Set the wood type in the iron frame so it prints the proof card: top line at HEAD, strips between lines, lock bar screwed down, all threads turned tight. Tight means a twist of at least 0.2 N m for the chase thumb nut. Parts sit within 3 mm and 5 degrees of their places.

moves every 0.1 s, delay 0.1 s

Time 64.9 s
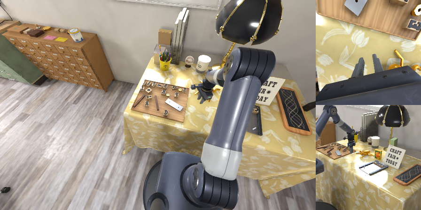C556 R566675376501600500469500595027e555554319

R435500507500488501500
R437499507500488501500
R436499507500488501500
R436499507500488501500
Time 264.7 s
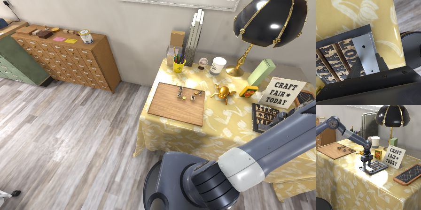C556 R675680323500600500463500407043e614573291

hold
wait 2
R500499499
R500496499
R499492499
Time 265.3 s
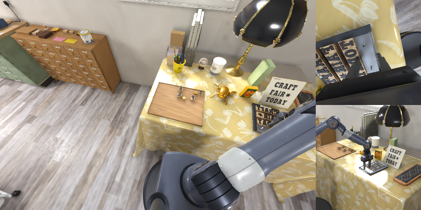C556 R675680323500600500463500407050e614573291

R498489500500499500500
R497487502500498500500
R490489507500492500486
R478494515500482500500
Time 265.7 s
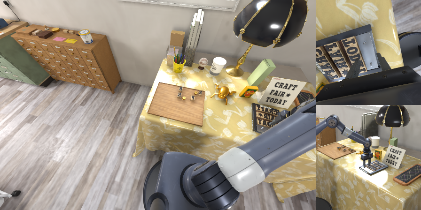C556 R674676324500600500466500406050e612571290

R466498525500472500500
R455499534500462500500
R449499539500457500500
R446500541500454500500
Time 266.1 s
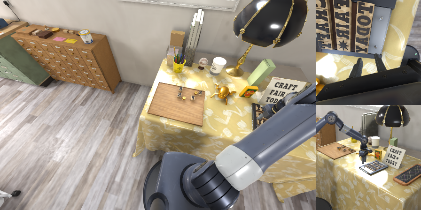C556 R655675339500600500521500402036e602564298

R445500541500453500500
R444499541500453500500
R445499540500454500500
R445499541500453501500
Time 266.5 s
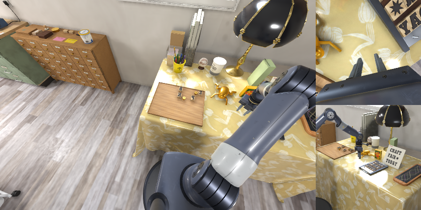C556 R631675357501600500580499440036e590561308

R445499541500453501500
R445499541500453500500
R445500540501453500500
R445500540501453500500
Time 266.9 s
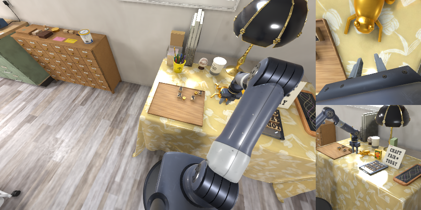C556 R607675375501600500600500508036e577562318

R447499539500455500500
R447499539500455500500
R451499536500458501500
R460499530500465501500
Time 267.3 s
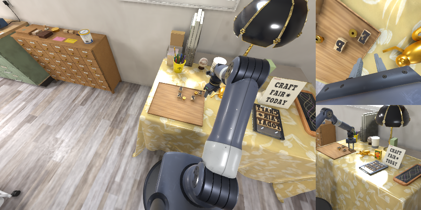C556 R584675392500600499573500569036e565567326

R468499524501472500500
R477499516501480500500
R485501510500487500500
R493504505500494500500
